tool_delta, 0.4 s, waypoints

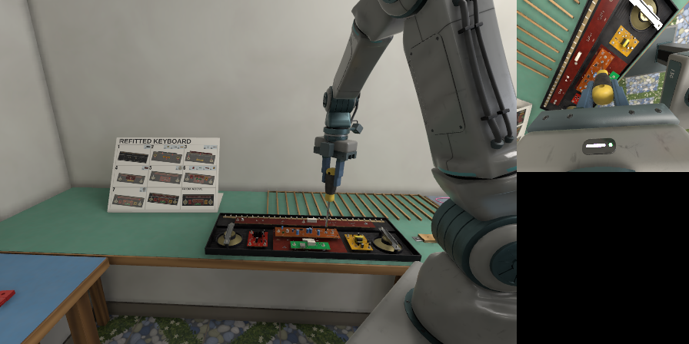R 213 242 684, 0 100 -1, 60 0 -80, 31. Base. Camera 445, 0 30 95, 100 -1 0

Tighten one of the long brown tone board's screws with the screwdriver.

R501501500500501398491 B500500500
